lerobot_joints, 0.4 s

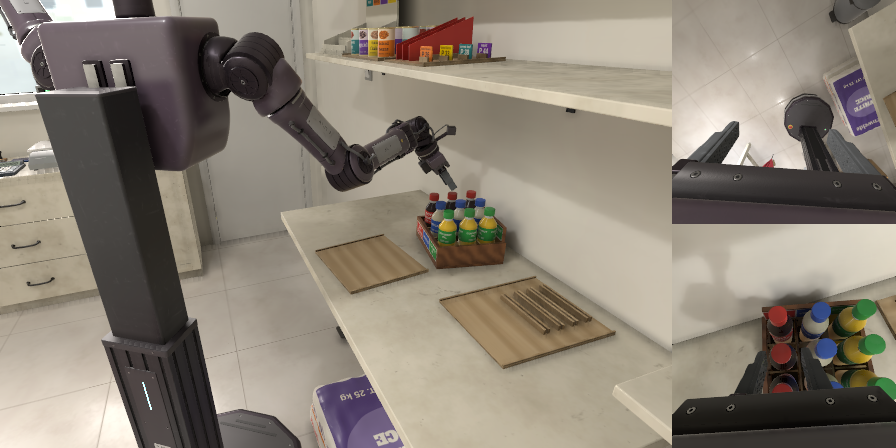R joints 23 30 5 67 8 -74 48, 579 -600 198, 20 -52 -83, -93 -36 0, 42. L joints -18 137 32 109 -79 43 135, 433 298 507, 0 0 -100, 0 -100 0, 110. Torso joints 936. Base. Camera -700 -607 647, 87 26 -42, 27 -96 -4
{"right_j1.pos": 23.2, "right_j2.pos": 30.3, "right_j3.pos": 4.6, "right_j4.pos": 66.8, "right_j5.pos": 8.3, "right_j6.pos": -74.2, "right_j7.pos": 47.8, "right_grip.pos": 38, "left_j1.pos": -17.6, "left_j2.pos": 137.0, "left_j3.pos": 32.4, "left_j4.pos": 109.2, "left_j5.pos": -78.5, "left_j6.pos": 43.5, "left_j7.pos": 134.8, "left_grip.pos": 100, "t1.pos": 936.3, "forward.pos": 0.0, "left.pos": 0.0, "turn_left.pos": 0.0}

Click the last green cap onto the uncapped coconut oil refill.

{"right_j1.pos": 26.2, "right_j2.pos": 30.7, "right_j3.pos": 2.6, "right_j4.pos": 62.2, "right_j5.pos": 8.8, "right_j6.pos": -71.9, "right_j7.pos": 48.4, "right_grip.pos": 38, "left_j1.pos": -17.5, "left_j2.pos": 137.0, "left_j3.pos": 32.4, "left_j4.pos": 109.3, "left_j5.pos": -78.6, "left_j6.pos": 43.5, "left_j7.pos": 134.9, "left_grip.pos": 100, "t1.pos": 936.3, "forward.pos": 0.0, "left.pos": 0.0, "turn_left.pos": 0.0}
